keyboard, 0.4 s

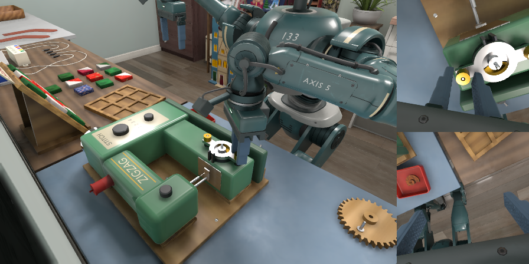R -87 235 855, 0 100 0, -53 0 85, 110. L 81 342 398, 0 100 0, -17 0 99, 27. Base. Camera 471, -1 58 81, 100 1 0

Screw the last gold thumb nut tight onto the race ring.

L> q45
